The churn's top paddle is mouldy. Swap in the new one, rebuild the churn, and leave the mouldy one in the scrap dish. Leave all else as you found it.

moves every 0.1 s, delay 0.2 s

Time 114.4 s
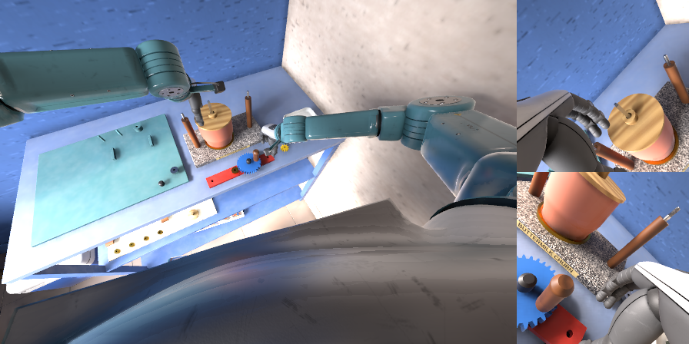C561 R507641354500600500456500590055t515512624i523582625m507582625e583565313 L453593348501600502531502405055t515488624i524418625m506419625e399531284

L497547469498495500500e497526496
L498551476499496500500e503530498
L499553483499496500500e506532498
L500553488499496500500e509533498
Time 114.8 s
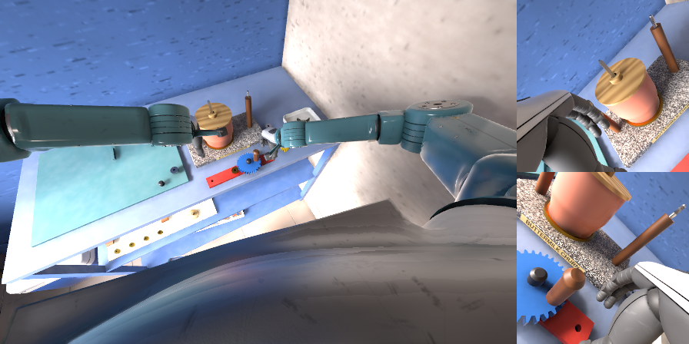C561 R507642353500600500456500590055t515512624i523582625m507582625e583566313 L451610332501600501537500407055t515488624i524418625m506419625e395540282

L500552492500496501500e511532498
L500545496500497500500e511527498
L500535498500498500500e510521498
L499519499
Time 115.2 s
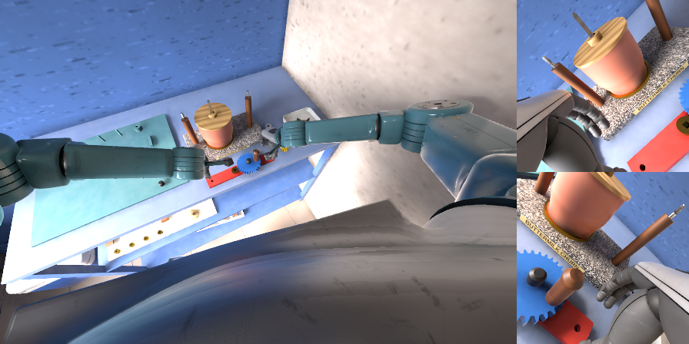C561 R507642353500600500456500590055t515512624i523582625m507582625e583566313 L451633326500600500543500410055t515488624i524418625m506419625e399554281

hold
L500500500
hold
R500502499 L501501500
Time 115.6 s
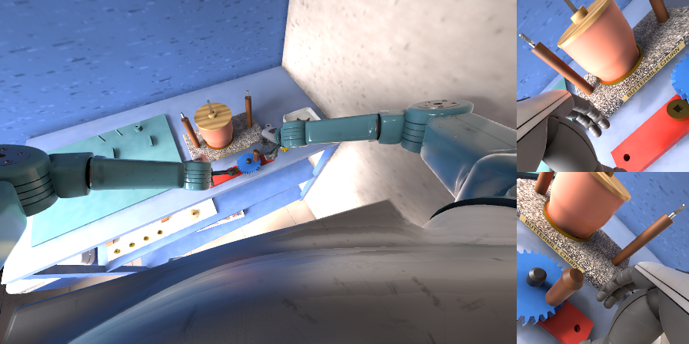C561 R507642353500600500456500590055t515512624i523582625m507582625e583566313 L451642325500600500545500410055t515488624i524418625m506419625e401560280

R499511496500499500500e497502500 L503510498500499500500
R498519493t500504500i500497500m500498500 L505519496t500496500i500503500m500503500
R498520494t500506500i500495500m500495500 L504521497t500494500i500505500m500505500
R500517497 L502517499t500494500i500505500
R500510500t500504500i500495500m500496500 L500509500t500495500i500505500m500505500
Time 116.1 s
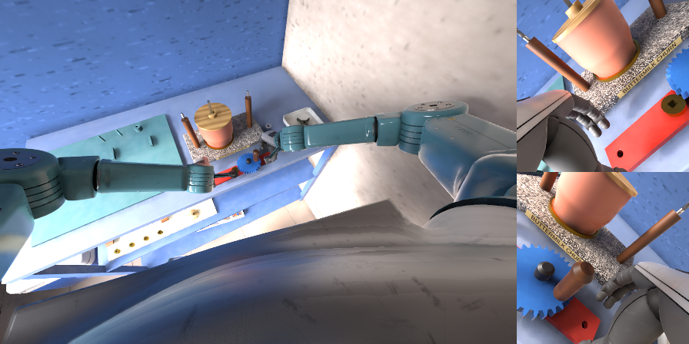C561 R506647352500600500455500589054t515513624i523581625m507582625e582567313 L452646325500600500545500411054t515487624i524418625m506419625e403563280

Rt500504500i500495500m500496500 Li500505500m500505500
Rm500496500 L500501500t500497500i500505500m500501500
Ri500501500m500496500 Lt500495499i499502499m500503499
Rt500501500i501500500m499500500 Lt501478495i499509498m500510497
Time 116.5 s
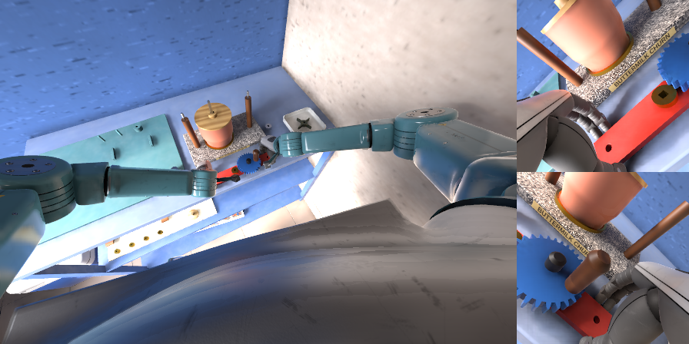C561 R506651352500600500455500589043t515517624i523575625m507575625e581570312 L453651324500600500545500411042t515482624i524425625m506425625e405565279

Rt501516498i500493499m499494499 Lt503464488i498516496m500517494
Rt503530492i499484497m499487496 Lt504461486i498519496m500519494
Rt504540486i498480495m499481493 Lt504461486i498521495m499520493
hold
Rt504540485i497478494m500480493 L500500500t504461485
R500499500 L500498500
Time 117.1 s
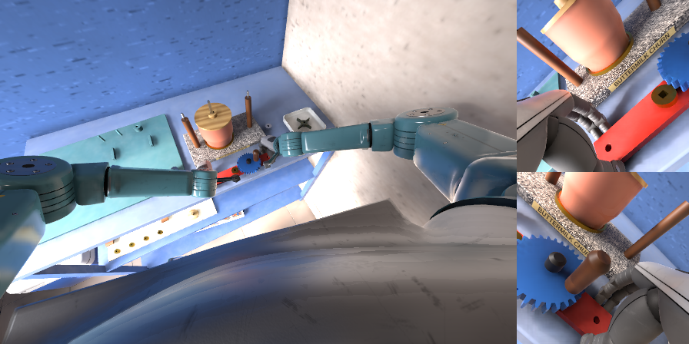C561 R506651351500600500455500589038t515520624i524573625m506573625e581570312 L453651324500600500545500411038t515479624i524426625m506426625e405566279

R501496500500499499500 L500494500
R500489500 L499488501
R500481500500500500500 L499481501e495487504
R499471501 L499471501e493482505
R499462503 L499463502e491478504
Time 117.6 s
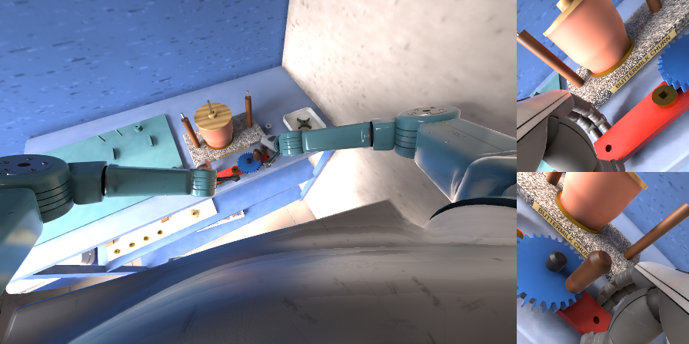C561 R506649351500600500454500589038t515520624i523573625m507573625e581569312 L453648324500600500545500411038t515479624i524427625m506426625e404564279

R498457505 L498459504e490476503
R497457506 L497458506500499500500e490475503
R496458508 L496458508e491475503
R495458511 L495458511e492475502
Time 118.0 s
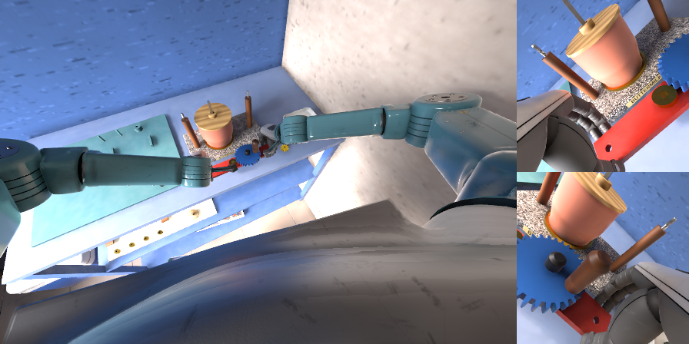C561 R506635352500600500455500589038t515520624i523573625m507573625e584562314 L452634325500600500545500411038t515479624i524426625m506426625e400556281

R493459514 L493459514e493475501
R492461517 L491461517e493476500
R490463520 L490463520e493476499
R489465523 L488466523
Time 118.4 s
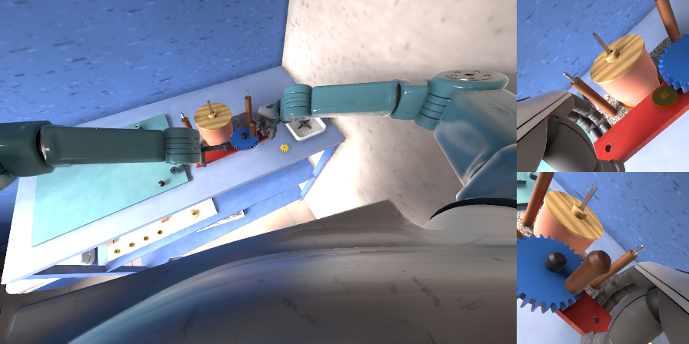C561 R503617357500600500455500589038t515520624i523573625m507573625e585553318 L450616330500600500546500411038t515479624i524427625m506426625e397545282

R487468527 L487469527
R486472529 L485472529
R484475532e478486509 L484475531
R483478533e474486509 L483478533
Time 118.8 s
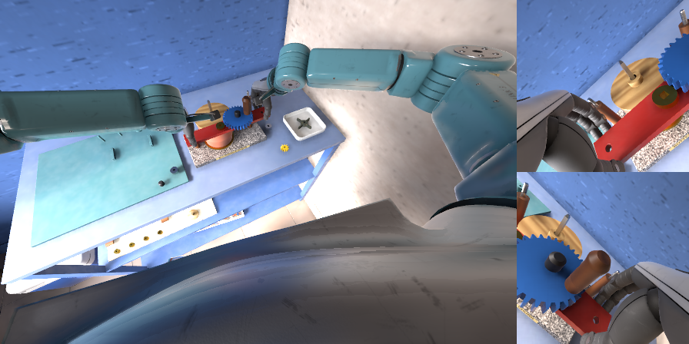C561 R499602367500600500455500589038t515520624i523573625m507573625e579546322 L445602340500600500546500411038t515479624i524427625m506426625e395536281

R483480534 L483480534
R483482535 L482482535
R482486537 L482486536e511494507
R483492536 L482491536e514498509
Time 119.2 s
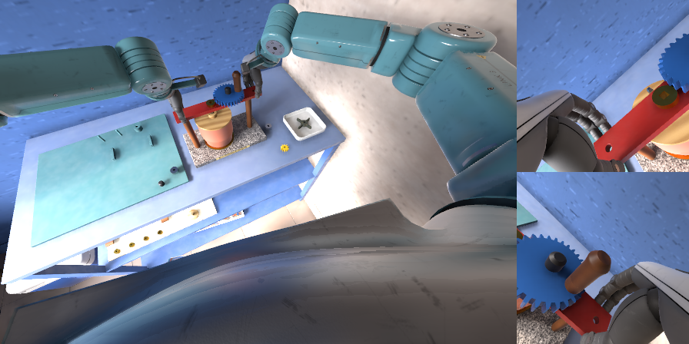C561 R492593381500600499455501589038t515520624i523573625m507573625e568541325 L438592354500600499546499411038t515479624i524427625m506426625e396532282

R486502529 L486503529e513503507
R490511520 L490512519
R495511510 L495511509
hold
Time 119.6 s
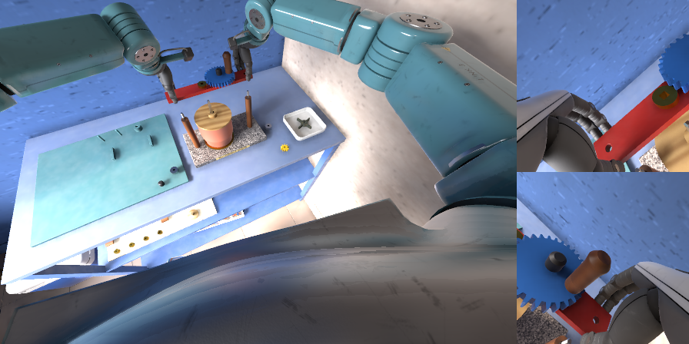C561 R485590395500600499455501589037t515520624i523573625m507573625e552539327 L431589368501600499546499411038t515479624i524427625m506426625e401531285

hold
hold
hold
R507501488 L506501488
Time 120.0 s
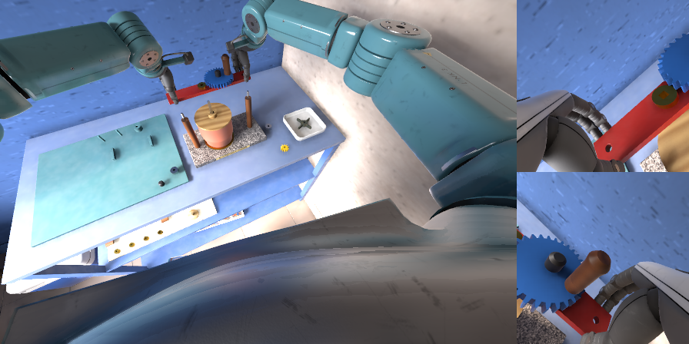C561 R483593398500600500455500589037t515520624i523573625m507573625e547541326 L430592371500600500546500411038t515479624i524427625m506426625e403533286

R512503478500499500500 L512503478
R512506480 L512505479
R507508488 L507508487
R503510495 L502510495
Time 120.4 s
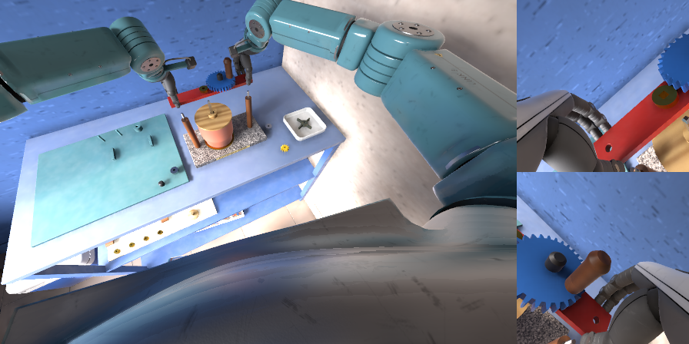C561 R486594393500600500454500589037t515520624i523573625m507573625e555542327 L432593366500600500546500411038t515479624i524427625m506426625e401533285

R500510499 L500511499
R500509500 L500510500
R500509500 L500509500
R500509500 L500509500
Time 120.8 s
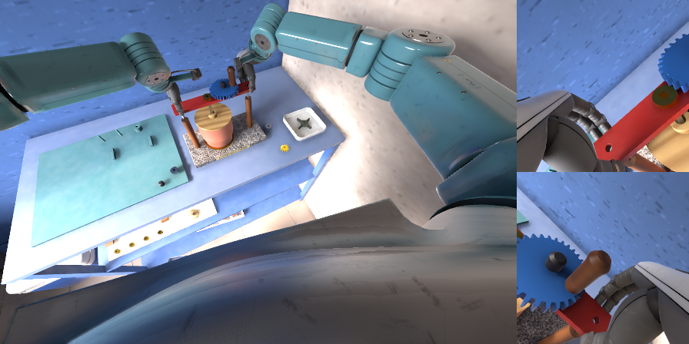C561 R487598390500600500454500589037t515520624i523573625m507573625e558544326 L434597363500600500546500411038t515479624i524427625m506426625e400535284

R500510500 L500510500
R500510499 L500510500
R500511499 L500511499
R500512500e499503499 L500512499
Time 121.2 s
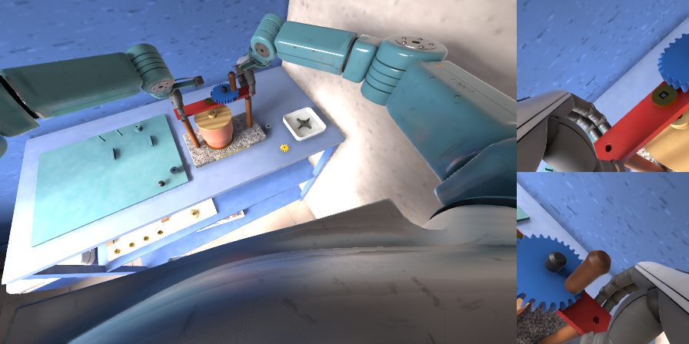C561 R487602390500600500454500589037t515520624i523573625m507573625e557546326 L434602363500600500546500411038t515479624i524427625m506426625e400538285

R500511500e499502500 L500511500e503503501
R501506500 L500507500
hold
hold
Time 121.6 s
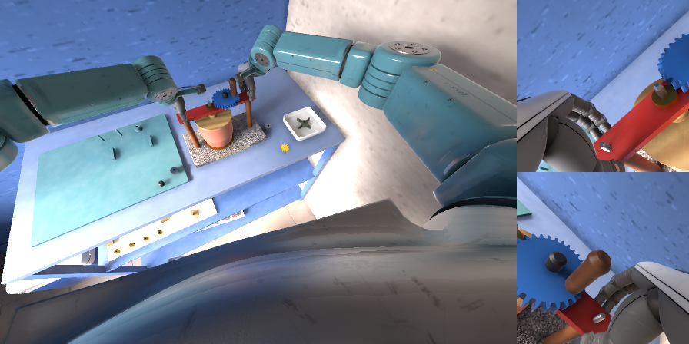C561 R487607390500600500454500589037t515520624i523573625m507573625e557548326 L434607363500600500546500411038t515479624i524427625m506426625e401540285

hold
R500501500t502531490i499484496m499485495 L500500500500499500500t504470490i498515496m500515495
Rt501511498i500494499m500495499 Lt501489498i499505499m500505499
Rt500499500i500501500m500501500 Lt500501500i500499500m500499500
R500500500 L500499500
